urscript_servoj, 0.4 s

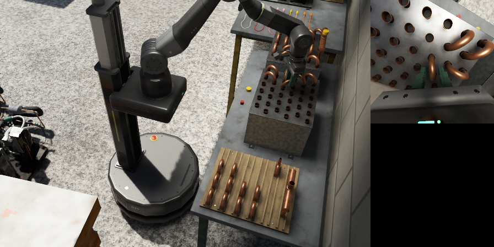R joints -22 50 66 0 64 -7, 641 165 235, 0 0 -100, -49 87 0, 30. Torso joints 492. Base. Camera 601 -1128 1254, -23 64 -73, 94 33 0
servoj([-0.3846, 0.8646, 1.1503, -0.0006, 1.1236, -0.1279])
rq_move(186)
set_torso([0.492])
set_base([0.000, 0.000, 0.0000])

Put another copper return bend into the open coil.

servoj([-0.3514, 0.7918, 1.1729, -0.0008, 1.1747, -0.1655])
set_base([0.000, 0.000, 0.0001])
